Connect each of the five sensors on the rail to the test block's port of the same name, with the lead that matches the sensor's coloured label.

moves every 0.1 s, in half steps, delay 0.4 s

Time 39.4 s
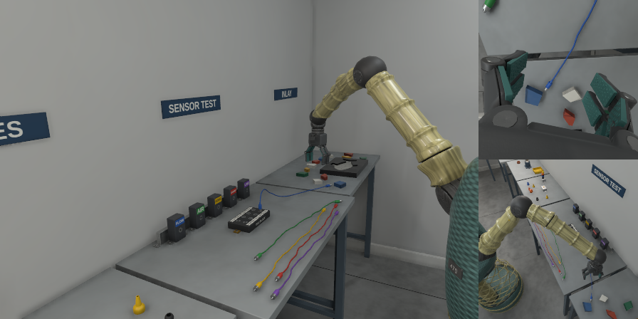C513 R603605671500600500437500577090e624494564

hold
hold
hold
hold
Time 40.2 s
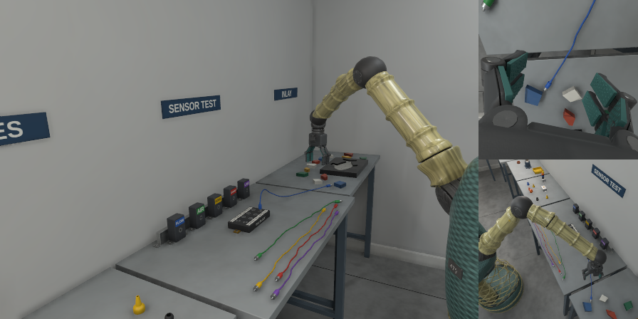C513 R603605671500600500437500577090e624494564

R561512549500516500500
R566518552500520500476
R562538547500524500500
R551556539500524500484
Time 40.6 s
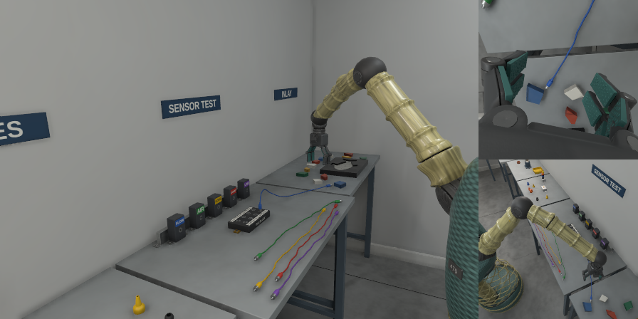C513 R606605674500600500439500579090e625495565

R534566525501520498500
R516566511503514499500
R506554502502510501500
R501536496
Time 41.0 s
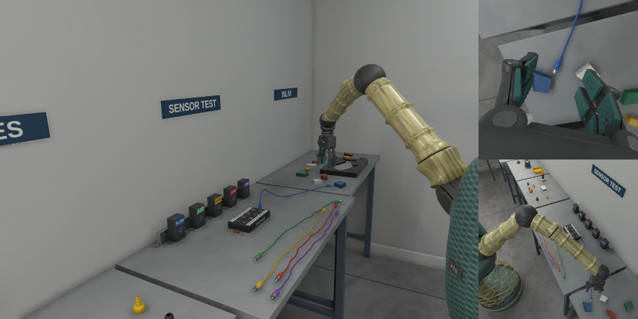C513 R620612684500600499453501588063e628501575

R500516493
R500500490
hold
hold
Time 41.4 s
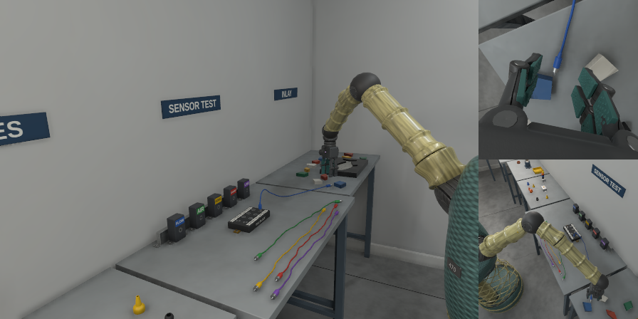C513 R623627688500600499462501592056e628507581

R493510485501500498478
R486532485501502498472
R486544493
R491548496
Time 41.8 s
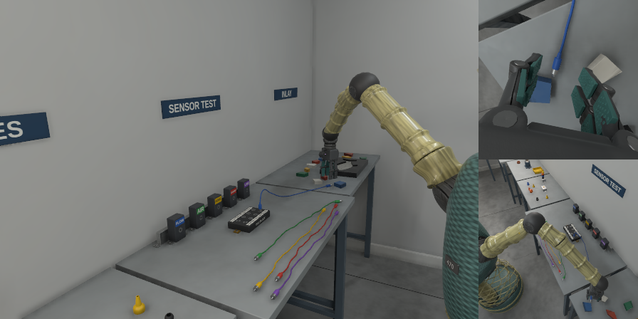C513 R624628688500600500462500592056e627506579

R497544501
R499532504
R499524504
R501516503
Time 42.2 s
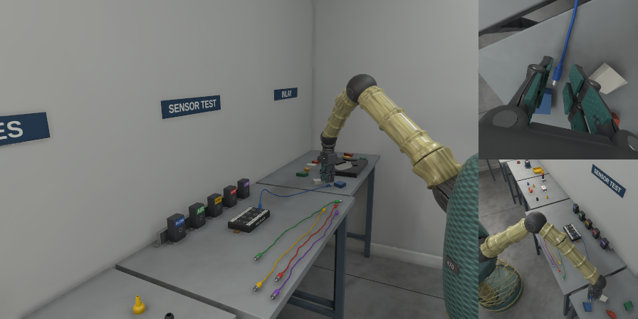C513 R621635686501600500463500593028e625508580

hold
hold
R500502500
R500502500500500500472
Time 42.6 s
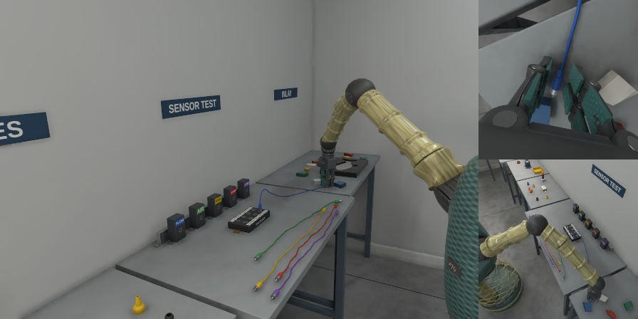C513 R621641686501600500463500593028e624513584

hold
R499498497
hold
hold
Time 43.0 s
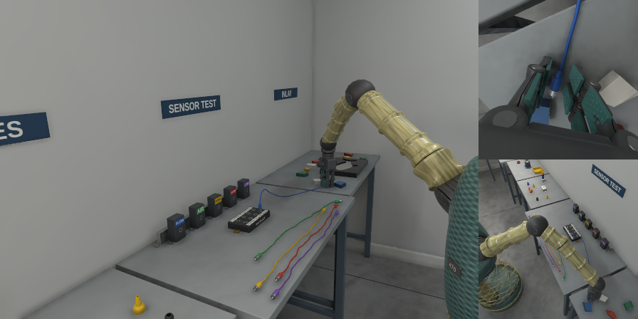C513 R621641687500600500463500593028e624514585

hold
hold
hold
R500496493
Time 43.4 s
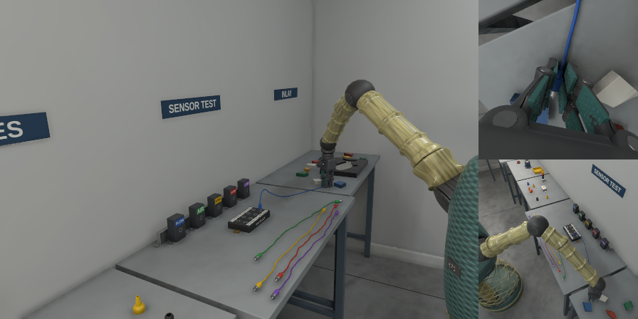C513 R621642687501600500463500593013e624514585

R500494490
R500494490
hold
hold
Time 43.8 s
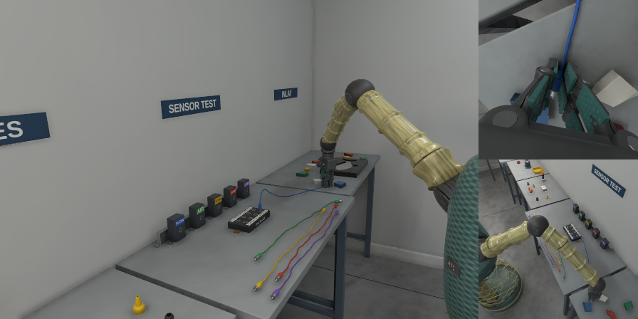C513 R621642687500600500463500593013e624513584

hold
R498500499500500500510
R498500499500500500506
R500502500
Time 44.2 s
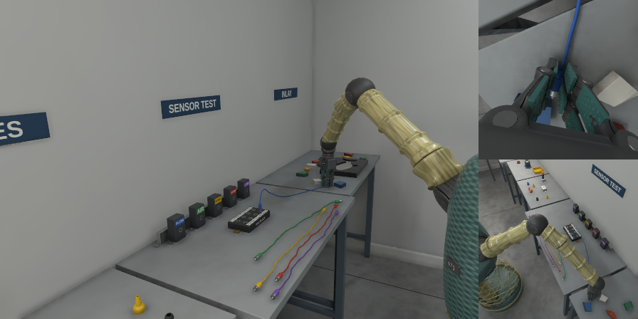C513 R621641686501600500463500593013e624511583

R502504501
R503506499
R503506499
hold
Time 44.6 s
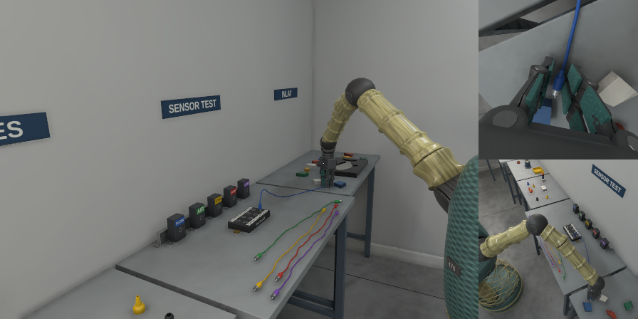C513 R621640685501600500463500593020e624512583

R500502500
R500502500500500500481
hold
hold
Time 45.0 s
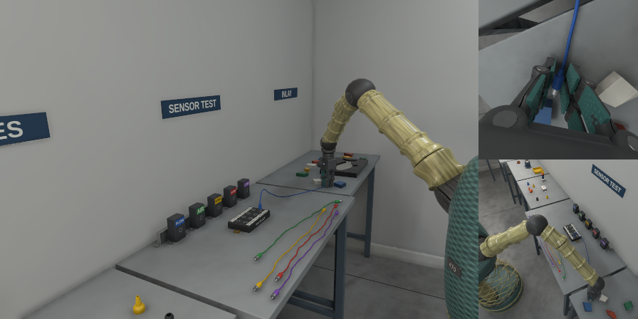C513 R621641686501600500463500593019e624513584

hold
hold
hold
hold
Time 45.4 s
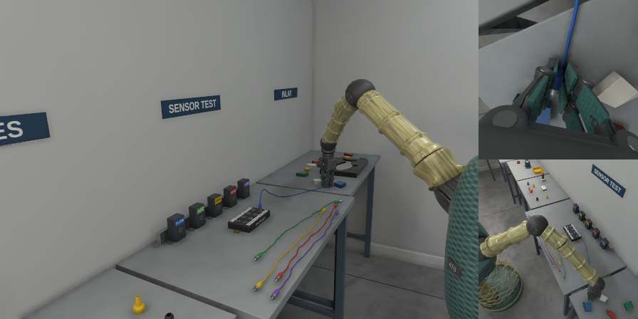C513 R621641686501600500463500593013e624513585

hold
hold
R501500498
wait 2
R498496496
R494470491
R490440483500498500500
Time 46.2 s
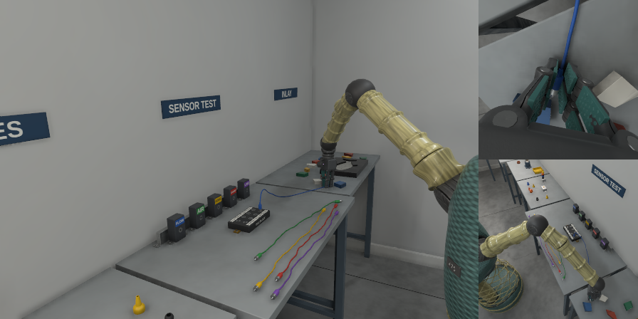C513 R621641686501600500463500593013e624513584

R480414472500492500500e510468475
R476404461500486500500e512464472
R473400455500482500500
R468402451500480500500
R467414453500480500500
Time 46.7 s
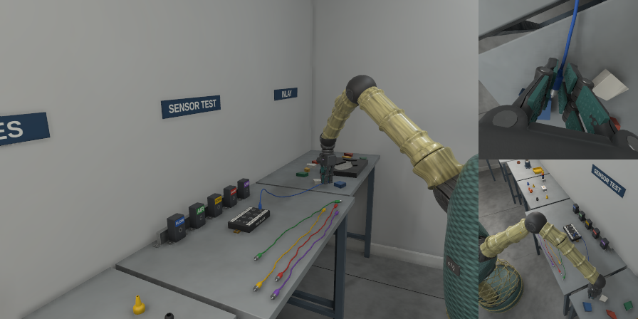C513 R620633685500600500461500592013e624509581

R469428460500484500500
R484462477498490499500
R495494497
hold
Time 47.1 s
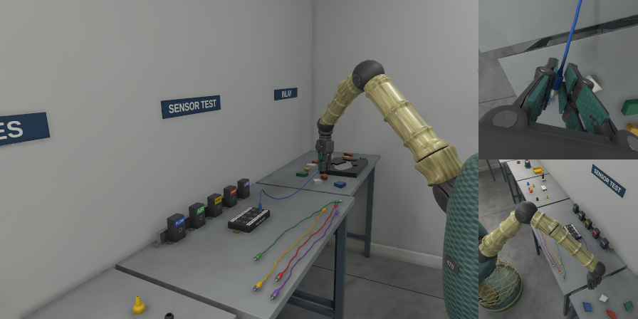C513 R613613676500600500449500586013e626495567

hold
hold
hold
R497486483
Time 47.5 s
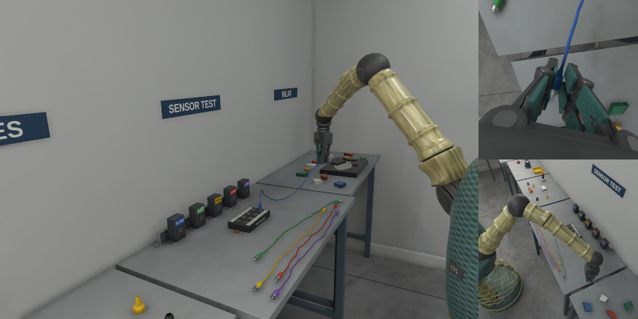C513 R609603669501600501443500582013e626492562

R478472454503492499500
R459460426503482499500
R447454408503476499500
R441452402500472500500
